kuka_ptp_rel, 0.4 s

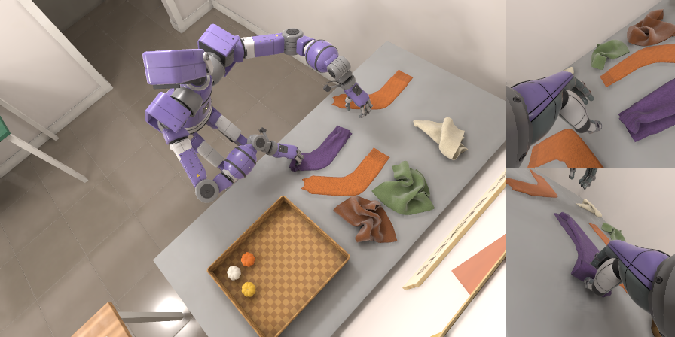R joints 84 34 -81 118 17 -68 65, 493 8 21, 18 8 -98, 90 40 19, 7, tips 17 41 120, 21 61 124, 4 65 124, -13 63 122. L joints 99 49 -59 81 62 -66 19, 656 278 135, 0 1 -100, -99 16 0, 47, tips 15 -16 124, 21 -78 125, 4 -78 125, -13 -78 122. Torso joints 386. Base. Camera 885 -509 1311, -37 27 -89, 84 52 -19

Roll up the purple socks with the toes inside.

R: PTP_REL {A1 -0.76, A2 0.68, A3 -0.02, A4 0.99, A5 -1.49, A6 0.25, A7 0.59}
R: GRIP(11.7)
R: SET_thumb({thumb_x -0.7, thumb_y -6.3, thumb_z 2.9})
R: SET_index({index_x 0.1, index_y 2.5, index_z 1.7})
R: SET_middle({middle_x 0.0, middle_y 0.1, middle_z 1.2})
R: SET_ring({ring_x 0.0, ring_y -1.5, ring_z 0.1})
L: GRIP(47.4)
